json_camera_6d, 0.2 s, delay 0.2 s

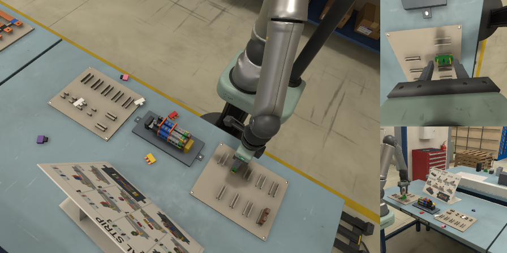R 164 103 851, -12 50 86, 51 -71 48, 50. Base. Camera 840, 12 -50 -86
{"arm": {"position": [0.164, 0.103, 0.851], "rotation": [-0.849, -0.499, 0.172, 0.515, -0.709, 0.482], "gripper": 0.050}, "base": [0.000, 0.000, 0.000]}

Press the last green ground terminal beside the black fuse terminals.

{"arm": {"position": [0.161, 0.115, 0.872], "rotation": [-0.850, -0.498, 0.172, 0.514, -0.710, 0.481], "gripper": 0.050}, "base": [0.000, 0.000, 0.000]}
